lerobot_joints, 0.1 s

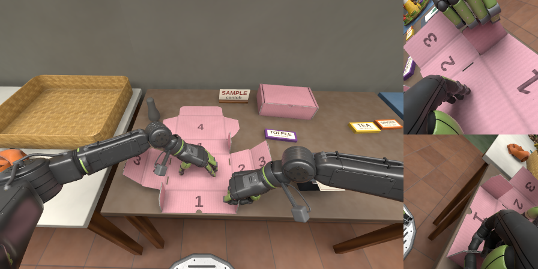R joints 64 59 -91 127 82 -45 -28, 301 -111 50, 0 0 -100, 0 100 0, 0, tips 18 40 107, 19 58 108, 6 43 70, -10 40 66, -22 39 60. L joints 56 32 -77 94 84 -55 -40, 422 16 15, 1 -3 -100, 2 100 -3, 96, tips 15 11 122, 21 -106 124, 4 -106 125, -13 -107 121, -28 -105 102. Torso joints 427. Base. Head 0 49. Camera 98 1 594, 66 0 -75, 0 -100 0
{"right_j1.pos": 64.0, "right_j2.pos": 58.9, "right_j3.pos": -91.2, "right_j4.pos": 126.5, "right_j5.pos": 81.8, "right_j6.pos": -45.1, "right_j7.pos": -27.8, "right_grip.pos": 0, "right_thumb_x.pos": 17.8, "right_thumb_y.pos": 39.9, "right_thumb_z.pos": 106.7, "right_index_x.pos": 18.6, "right_index_y.pos": 58.0, "right_index_z.pos": 108.2, "right_middle_x.pos": 6.5, "right_middle_y.pos": 42.7, "right_middle_z.pos": 69.7, "right_ring_x.pos": -10.0, "right_ring_y.pos": 39.9, "right_ring_z.pos": 66.3, "right_little_x.pos": -21.5, "right_little_y.pos": 39.2, "right_little_z.pos": 59.6, "left_j1.pos": 56.2, "left_j2.pos": 31.6, "left_j3.pos": -76.5, "left_j4.pos": 94.0, "left_j5.pos": 84.2, "left_j6.pos": -54.5, "left_j7.pos": -39.5, "left_grip.pos": 100, "left_thumb_x.pos": 15.4, "left_thumb_y.pos": 11.2, "left_thumb_z.pos": 122.4, "left_index_x.pos": 21.2, "left_index_y.pos": -105.8, "left_index_z.pos": 124.2, "left_middle_x.pos": 3.9, "left_middle_y.pos": -106.4, "left_middle_z.pos": 125.3, "left_ring_x.pos": -12.7, "left_ring_y.pos": -106.8, "left_ring_z.pos": 121.4, "left_little_x.pos": -28.0, "left_little_y.pos": -104.7, "left_little_z.pos": 102.0, "t1.pos": 427.2, "forward.pos": 0.0, "left.pos": 0.0, "turn_left.pos": 0.0, "pan.pos": 0.1, "tilt.pos": 48.7}

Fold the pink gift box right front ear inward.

{"right_j1.pos": 64.3, "right_j2.pos": 58.6, "right_j3.pos": -91.1, "right_j4.pos": 125.4, "right_j5.pos": 83.4, "right_j6.pos": -45.7, "right_j7.pos": -29.0, "right_grip.pos": 0, "right_thumb_x.pos": 17.8, "right_thumb_y.pos": 42.2, "right_thumb_z.pos": 105.7, "right_index_x.pos": 18.6, "right_index_y.pos": 56.2, "right_index_z.pos": 107.0, "right_middle_x.pos": 6.3, "right_middle_y.pos": 43.2, "right_middle_z.pos": 74.6, "right_ring_x.pos": -10.0, "right_ring_y.pos": 40.0, "right_ring_z.pos": 65.7, "right_little_x.pos": -21.2, "right_little_y.pos": 39.4, "right_little_z.pos": 59.9, "left_j1.pos": 56.1, "left_j2.pos": 30.8, "left_j3.pos": -77.4, "left_j4.pos": 93.0, "left_j5.pos": 83.4, "left_j6.pos": -55.0, "left_j7.pos": -39.0, "left_grip.pos": 100, "left_thumb_x.pos": 15.4, "left_thumb_y.pos": 7.5, "left_thumb_z.pos": 123.2, "left_index_x.pos": 21.2, "left_index_y.pos": -105.7, "left_index_z.pos": 124.3, "left_middle_x.pos": 3.1, "left_middle_y.pos": -108.6, "left_middle_z.pos": 125.9, "left_ring_x.pos": -12.8, "left_ring_y.pos": -106.9, "left_ring_z.pos": 121.3, "left_little_x.pos": -27.9, "left_little_y.pos": -104.9, "left_little_z.pos": 102.0, "t1.pos": 426.6, "forward.pos": 0.0, "left.pos": 0.0, "turn_left.pos": 0.0, "pan.pos": 0.1, "tilt.pos": 48.7}
